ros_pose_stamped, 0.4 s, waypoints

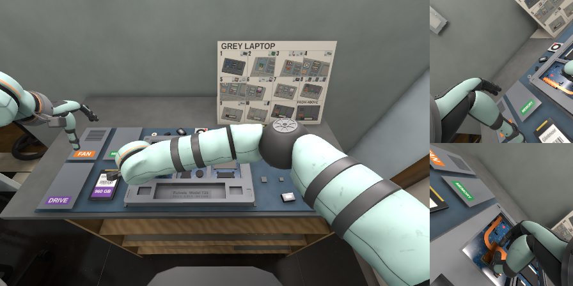R 450 174 38, 3 0 -100, 100 3 3, 5, tips 14 24 90, 15 48 92, 5 36 62. L 461 334 185, 0 0 -100, -100 0 0, 81, tips 13 10 103, 18 -89 104, 3 -90 105. Base. Head 0 43. Camera 139 3 526, 64 0 -77, 0 -100 0
right_pose: {position: {x: 0.4495, y: 0.1738, z: 0.0381}, orientation: {x: 0.695, y: 0.719, z: 0.011, w: 0.011}}
right_gripper: {position: 0.0055}
right_thumb: {thumb_x: 0.0144, thumb_y: 0.0243, thumb_z: 0.0904}
right_index: {index_x: 0.0152, index_y: 0.0484, index_z: 0.0919}
right_middle: {middle_x: 0.0055, middle_y: 0.0364, middle_z: 0.0619}
left_pose: {position: {x: 0.4613, y: 0.3337, z: 0.1854}, orientation: {x: 0.707, y: -0.707, z: 0.001, w: 0.002}}
left_gripper: {position: 0.0806}
left_thumb: {thumb_x: 0.0127, thumb_y: 0.0103, thumb_z: 0.1033}
left_index: {index_x: 0.0178, index_y: -0.0890, index_z: 0.1043}
left_middle: {middle_x: 0.0034, middle_y: -0.0895, middle_z: 0.1052}
base: {forward: 0.0000, left: 0.0000, turn_left: 0.000}
head: {pan: -0.001, tilt: 0.752}

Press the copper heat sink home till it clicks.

right_pose: {position: {x: 0.4483, y: 0.1732, z: 0.0192}, orientation: {x: 0.695, y: 0.719, z: 0.009, w: 0.009}}
right_gripper: {position: 0.0000}
right_thumb: {thumb_x: 0.0148, thumb_y: 0.0295, thumb_z: 0.0901}
right_index: {index_x: 0.0164, index_y: 0.0419, index_z: 0.0910}
right_middle: {middle_x: 0.0055, middle_y: 0.0364, middle_z: 0.0620}
left_pose: {position: {x: 0.4600, y: 0.3334, z: 0.1861}, orientation: {x: 0.707, y: -0.707, z: -0.001, w: 0.000}}
